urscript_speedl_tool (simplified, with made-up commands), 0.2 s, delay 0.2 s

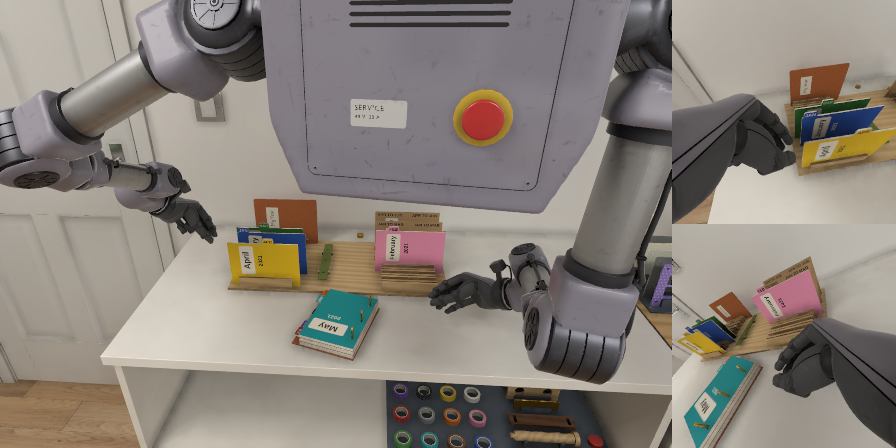R 210 608 804, -88 47 3, 11 15 98, 4, tips 15 37 125, 21 57 125, 5 57 125, -12 57 122, -30 58 110. L -319 529 965, 49 87 -2, 8 -7 -99, 9, tips 15 -35 125, 22 -59 125, 5 -58 126, -11 -40 66, -27 -38 59. Base. Camera 690, -1 46 89, 100 2 0

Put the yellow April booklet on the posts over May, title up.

right: speedl(in_tool([0.000, 0.000, 0.000, 0.00, 0.00, 0.00]), a=5)
right: rq_move(243)
right: set_thumb([0.000, 0.000, 0.000])
right: set_index([0.000, 0.000, 0.000])
right: set_middle([0.000, 0.000, 0.000])
right: set_ring([0.000, 0.000, 0.000])
right: set_little([0.000, 0.000, 0.000])
left: speedl(in_tool([0.007, -0.022, 0.045, 0.03, -0.26, 0.29]), a=5)
left: rq_move(232)
left: set_thumb([0.000, 0.000, 0.000])
left: set_index([0.000, 0.000, 0.000])
left: set_middle([0.000, 0.000, 0.000])
left: set_ring([0.000, 0.000, 0.000])
left: set_little([0.000, 0.000, 0.000])
set_base([0.000, 0.000, 0.00])
